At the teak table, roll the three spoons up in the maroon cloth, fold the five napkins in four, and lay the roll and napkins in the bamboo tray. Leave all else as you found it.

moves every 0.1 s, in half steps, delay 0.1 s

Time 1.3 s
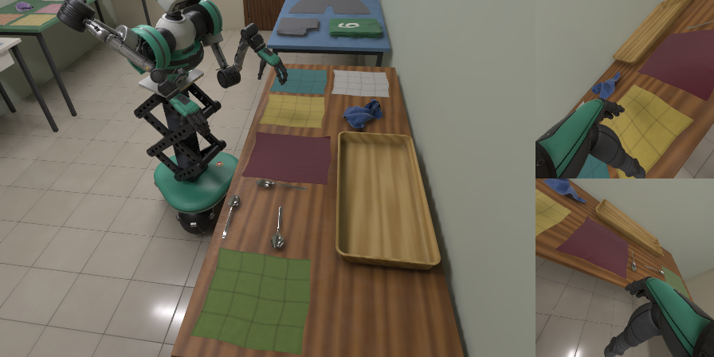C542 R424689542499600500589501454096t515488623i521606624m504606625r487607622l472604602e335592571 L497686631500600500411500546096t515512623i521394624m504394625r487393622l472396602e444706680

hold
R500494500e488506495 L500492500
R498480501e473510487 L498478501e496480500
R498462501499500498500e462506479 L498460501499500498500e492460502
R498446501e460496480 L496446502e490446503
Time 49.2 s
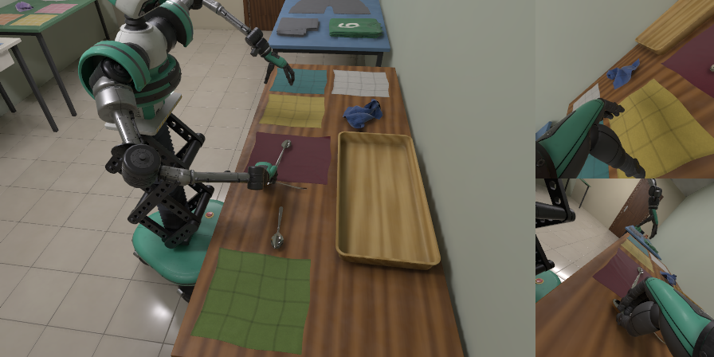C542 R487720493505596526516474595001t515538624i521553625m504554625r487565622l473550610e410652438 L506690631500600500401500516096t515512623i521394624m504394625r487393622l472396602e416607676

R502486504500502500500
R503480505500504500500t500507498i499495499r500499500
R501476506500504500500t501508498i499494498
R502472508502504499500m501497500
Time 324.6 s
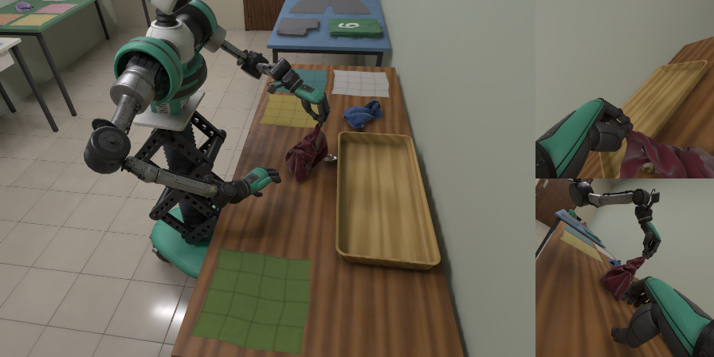C542 R491707476535585540556447564049t515515624i521579626m504579626r487580622l473582609e396633431 L538673520527595484419532549000t515443617i525441626m504448624r488450621l472448610e481663617

L481488503498500496500
L481488503498500496500
L481488503498500496500
L481488503498500496500
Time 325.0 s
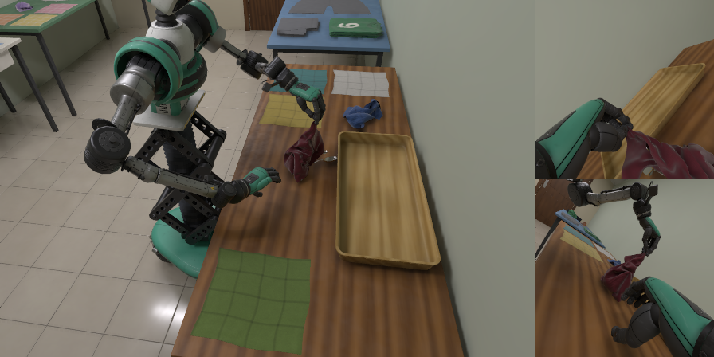C542 R491707476535585540556447564049t515515624i521579626m504579626r487580622l473582609e396633431 L534671520530594483420534548000t516443617i525441626m504448624r488450621l472448610e480664619

L484488504498500496500
L486488503498500496500
L488490502498500496500
L488488502498500496500
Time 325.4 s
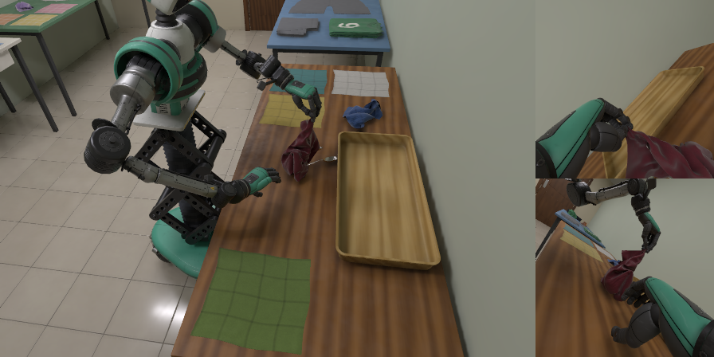C542 R491707476535585540556447564049t515515624i521579626m504579626r487580622l473582609e396633431 L531669521532593481420537548000t516443617i525441626m504448624r488450621l472448610e480664620

L488486504496500497500
L490484503495500496500
L490482503497500495500
L489480501497500495500
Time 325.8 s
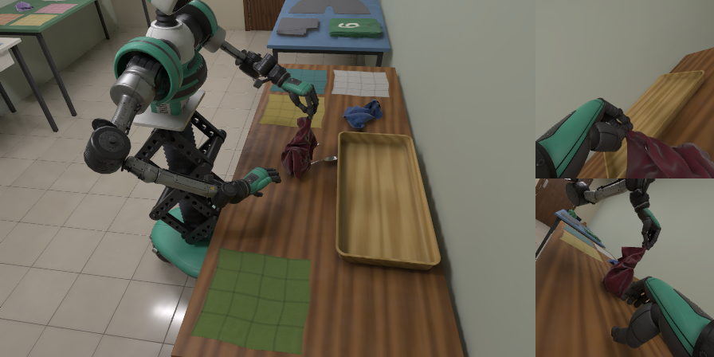C542 R491707476535585540556447564049t515515624i521579626m504579626r487580622l473582609e396633431 L529666521535592479422540547000t516443617i525441626m504448624r488450621l472448610e479665621

L489480501497500495500
L490480503497500495500
L490480503497500495500
L492480502497500495500
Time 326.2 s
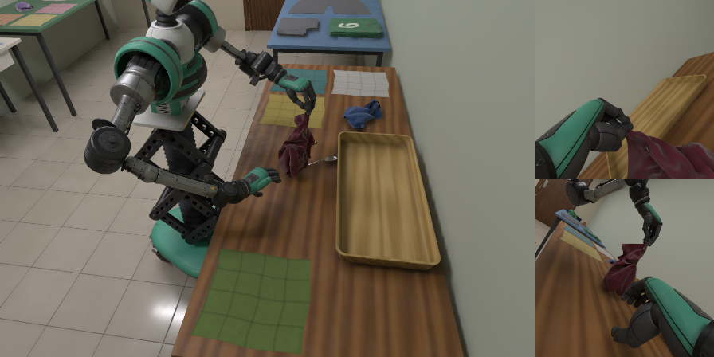C542 R491707476535585540556447564049t515515624i521579626m504579626r487580622l473582609e396633431 L527662521538590478423544547000t516443617i525441626m504448624r488450621l472448610e479665621

L492482502497500495500
L492484502
L494484501496500497500
L494486501496500497500
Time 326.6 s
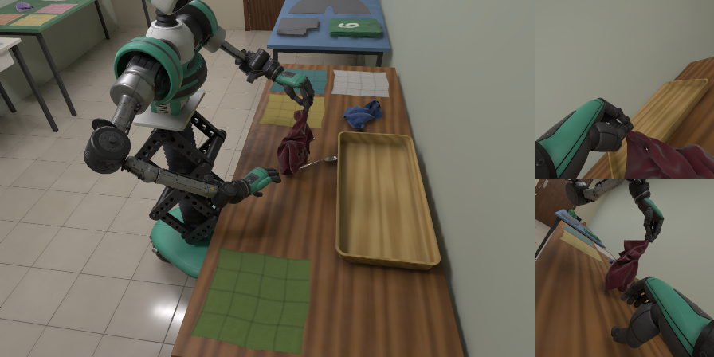C542 R491707476535585540556447564049t515515624i521579626m504579626r487580622l473582609e396633431 L526659522540588476424547546000t516443617i525441626m504448624r488450621l472448610e479665622

L494488501498500496500
L495490503
L498492501499500498500
L498494501
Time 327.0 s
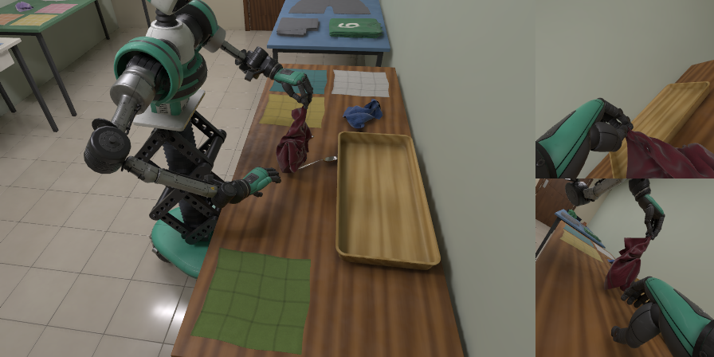C542 R491707476535585540556447564049t515515624i521579626m504579626r487580622l473582609e396633431 L525657522542587475425549545000t516443617i525441626m504448624r488450621l472448610e479665622

Le504496503
hold
hold
hold
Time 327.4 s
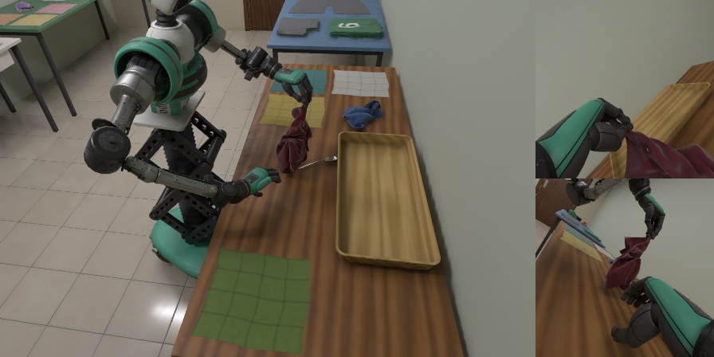C542 R491707476535585540556447564049t515515624i521579626m504579626r487580622l473582609e396633431 L525656522542587475426549545000t515442617i525441626m504448624r488450621l472448610e479664622

hold
hold
hold
hold
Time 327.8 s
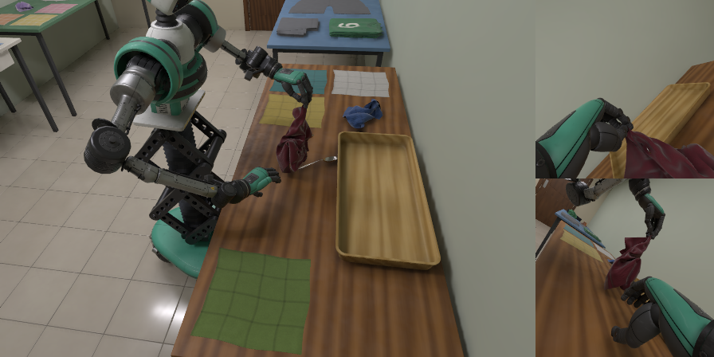C542 R491707476535585540556447564049t515515624i521579626m504579626r487580622l473582609e396633431 L525656522542587475426549545000t515442617i525442626m504448624r488450621l472448610e479664622

hold
hold
hold
hold
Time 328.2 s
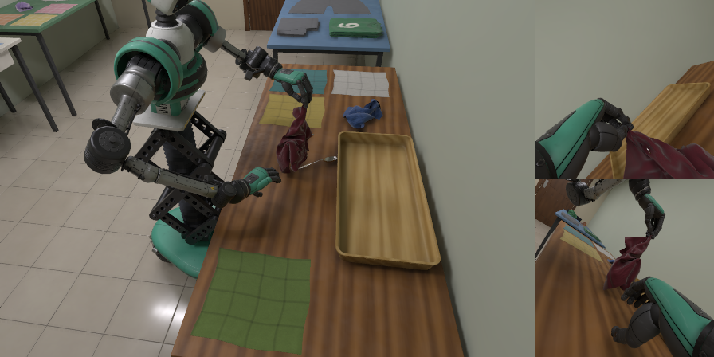C542 R491707476535585540556447564049t515515624i521579626m504579626r487580622l473582609e396633431 L525656522542587475426549545000t515442617i525441626m504448624r488450621l472448610e479664622

hold
hold
hold
hold
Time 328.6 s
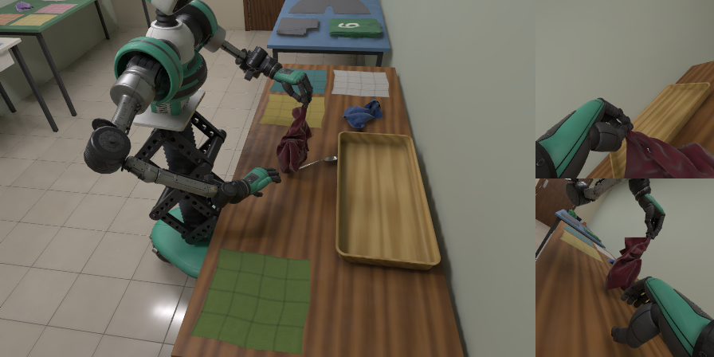C542 R491707476535585540556447564049t515515624i521579626m504579626r487580622l473582609e396633431 L525656522542587475426549545000t515442617i525441626m504448624r488450621l472448610e479664622

hold
hold
hold
hold
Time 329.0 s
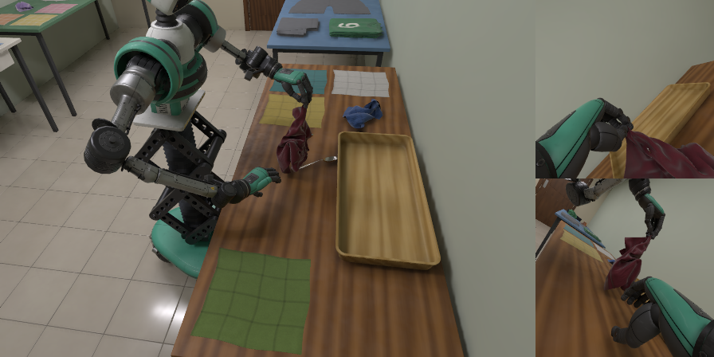C542 R491707476535585540556447564049t515515624i521579626m504579626r487580622l473582609e396633431 L525656522542587475426549545000t515442617i525441626m504448624r488450621l472448610e479664622

hold
hold
hold
hold
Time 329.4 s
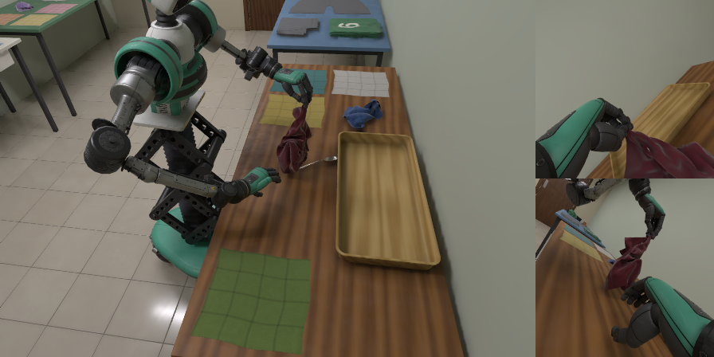C542 R491707476535585540556447564049t515515624i521579626m504579626r487580622l473582609e396633431 L525656522542587475426549545000t515442617i525441626m504448624r488450621l472448610e479664622

hold
hold
hold
hold
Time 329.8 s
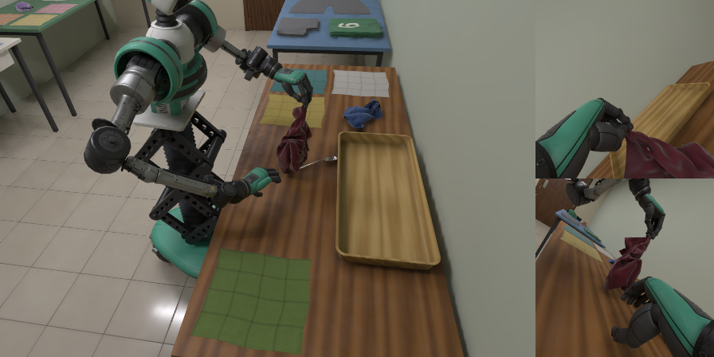C542 R491707476535585540556447564049t515515624i521579626m504579626r487580622l473582609e396633431 L525656522542587475426549545000t515442617i525441626m504448624r488450621l472448610e479664622

hold
hold
hold
hold
hold
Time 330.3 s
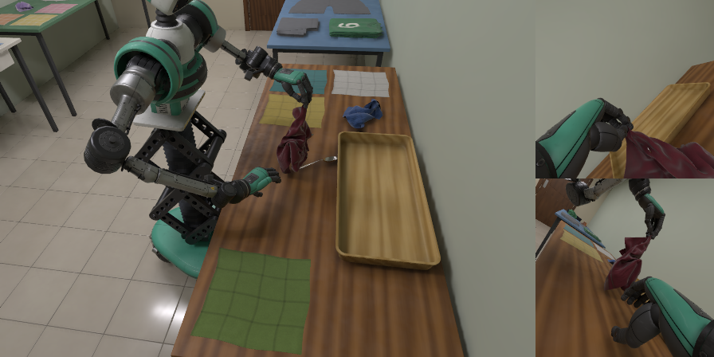C542 R491707476535585540556447564049t515515624i521579626m504579626r487580622l473582609e396633431 L525656522542587475426549545000t515442617i525441626m504448624r488450621l472448610e479664622

hold
hold
hold
hold
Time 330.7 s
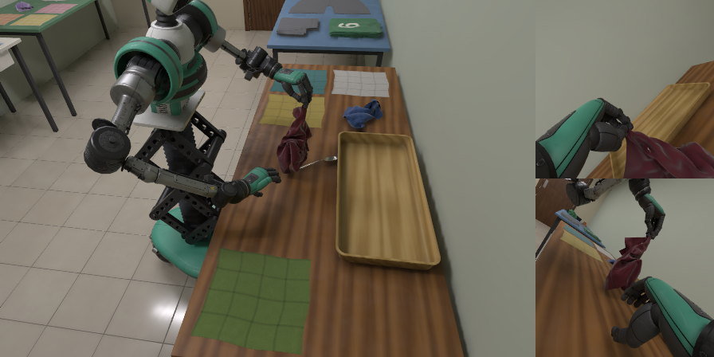C542 R491707476535585540556447564049t515515624i521579626m504579626r487580622l473582609e396633431 L525656522542587475426549545000t515442617i525441626m504448624r488450621l472448610e479664622

hold
hold
hold
hold
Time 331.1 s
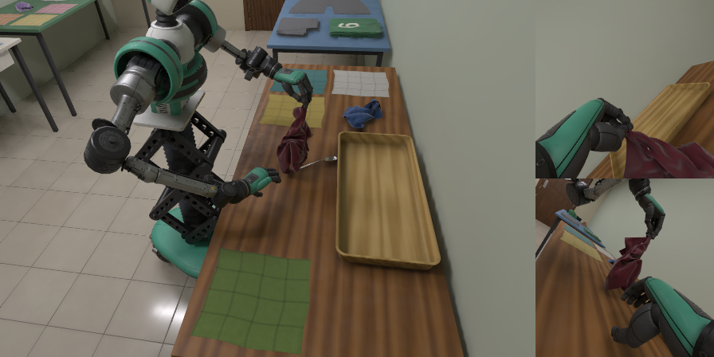C542 R491707476535585540556447564049t515515624i521579626m504579626r487580622l473582609e396633431 L525656522542587475426549545000t515442617i525441626m504448624r488450621l472448610e479664622

hold
hold
hold
hold
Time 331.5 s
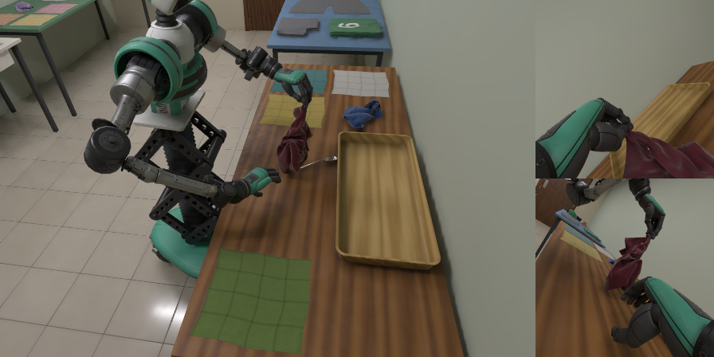C542 R491707476535585540556447564049t515515624i521579626m504579626r487580622l473582609e396633431 L525656522542587475426549545000t515442617i525441626m504448624r488450621l472448610e479664622

hold
hold
Lt504484490
hold
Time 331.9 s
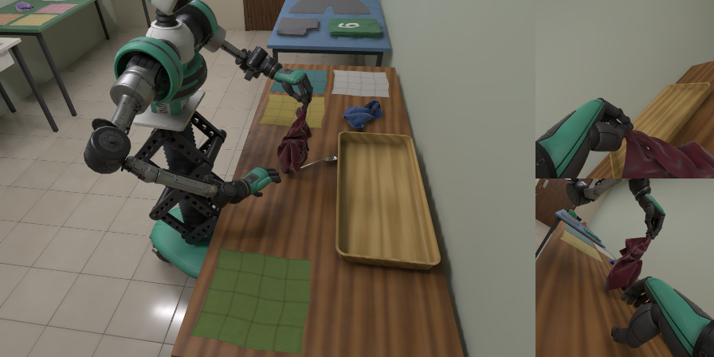C542 R491707476535585540556447564049t515515624i521579626m504579626r487580622l473582609e396633431 L525656522542587475426549545000t515442617i525442626m504448624r488450621l472448610e479664622

hold
hold
Li494524489r500501500l501501500
hold
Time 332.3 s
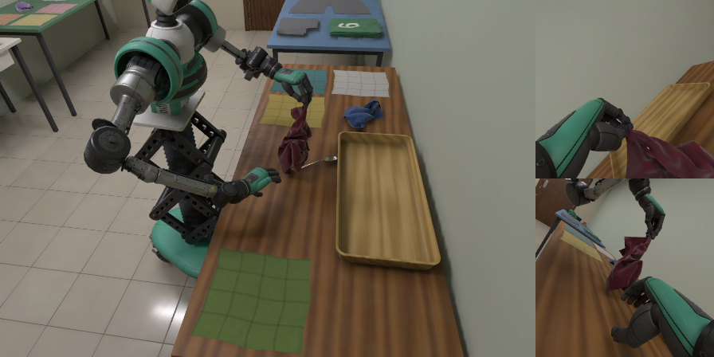C542 R491707476535585540556447564049t515515624i521579626m504579626r487580622l473582609e396633431 L525656522542587475426549545000t515441617i525441626m504447624r488450621l472448610e479664622

hold
hold
hold
hold
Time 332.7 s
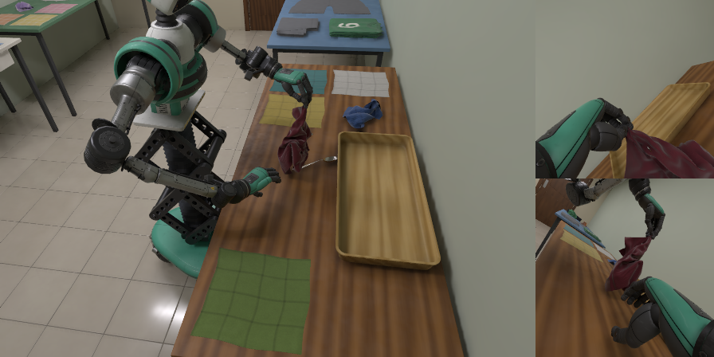C542 R491707476535585540556447564049t515515624i521579626m504579626r487580622l473582609e396633431 L525656522542587475426549545000t515441617i525441626m504447624r488451621l473449610e479664622

hold
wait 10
R499498498 L499498498
R497498495 L497498495
R495498491501498497500 L494496492499502498500
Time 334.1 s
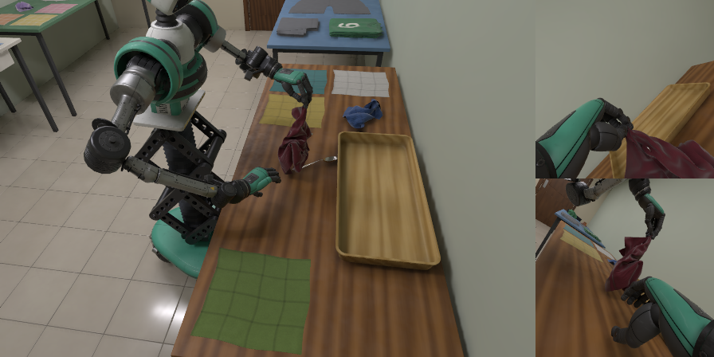C542 R491707476535585540556447564049t515515624i521579626m504579626r487580622l473582609e396632430 L525656522542587475426549545000t515441617i525441626m504447624r488451621l473449610e479664622

R495496487503498496500 L492496489499504498500
R493496483 L490496485
R492496480504500498500 L488496481500504500500
R492496475504498495500 L484494479500506500500
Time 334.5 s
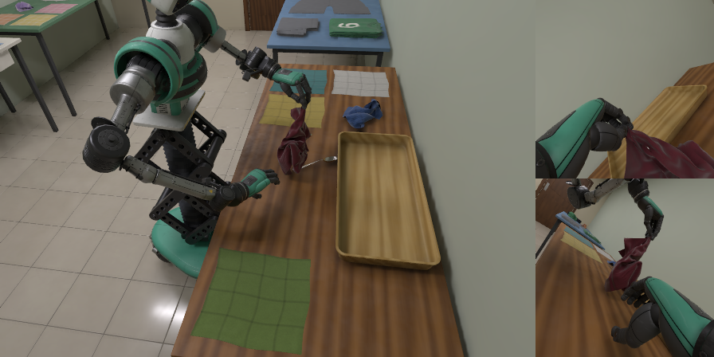C542 R490707473536584542554445564049t515515624i521579626m504579626r487580622l473582609e396631430 L523656519543587473427550546000t515441617i525441626m504447624r488451621l473449610e479665621

R490496472504498495500 L483494475499508498500
R489496470504498495500 L482494473499508498500
R487494471507498496500 L483494473499508498500
R488494468507498496500 L482492471498508501500
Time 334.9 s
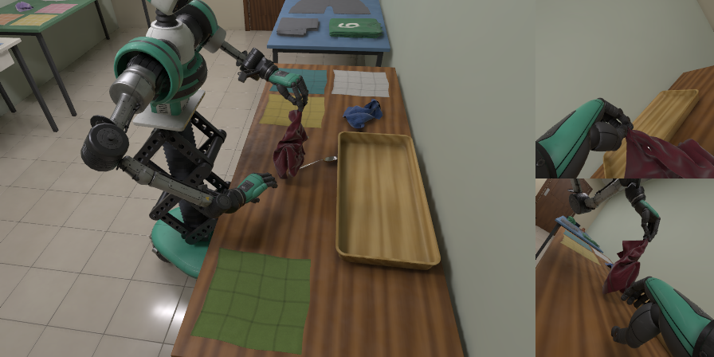C542 R488706468538581545552441562049t515515624i521579626m504579626r487580622l473582609e395630430 L520655514542586471430551550000t515441617i525441626m504447624r488451621l473449610e480665617

R488494468506498495500 L480492470498508501500
R488494468506496495500 L480492470499508498500
R486494469506496495500 L480492470499508498500e506492481
R488494468506498495500 L482492469499508498500
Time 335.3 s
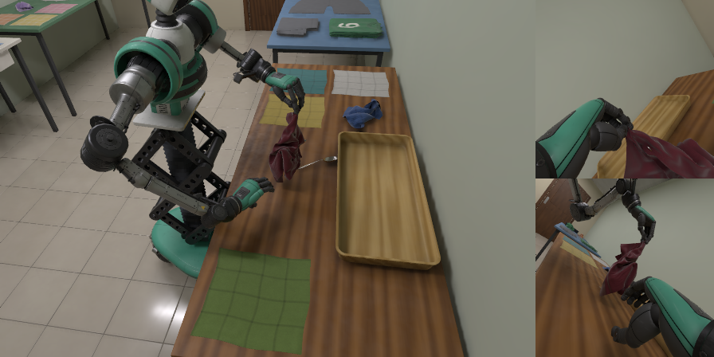C542 R486705461540577549548437560049t515515624i521579626m504579626r487580622l473582609e395631430 L516654508541586469433551553000t515441617i525441626m504447624r488451621l473449610e480665613

R486496469505498497500 L482492471497508499500
R489496470505498497500 L482494473499508498500
R491494473504498495500 L483494475500506500500
R491496478504498495500 L484494479500506500500
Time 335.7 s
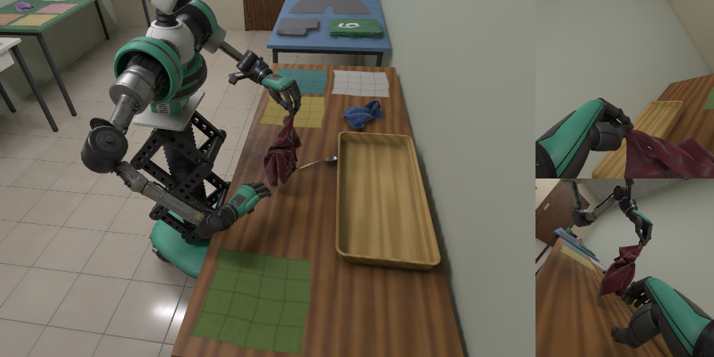C542 R484703455541574553546433558049t515515624i521579626m504579626r487580622l473582609e394632431 L513652502540585466436552557000t515441617i525441626m504447624r488451621l473449610e481663609

R492496480505498497500 L487494480498506501500
R493498481505498497500 L489494483
R494496485 L491496487499504498500
R494498489 L493496490
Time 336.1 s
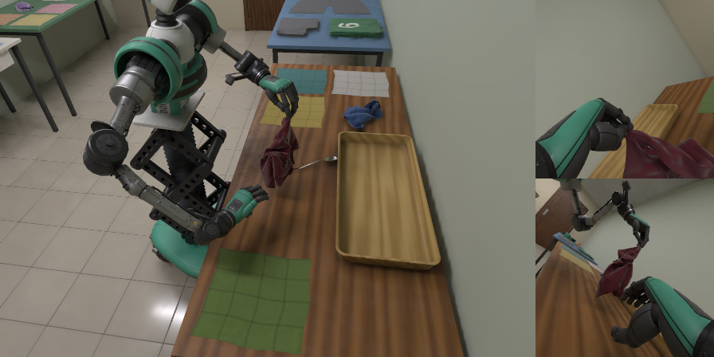C542 R482703451542571556543430557049t515515624i521579626m504579626r487580622l473582609e394635432 L510652498538585464438552558000t515441617i525441626m504447624r488451621l473449610e481663606

R496498493 L495498496500502500500
R499500498502500499500
L500500500
hold
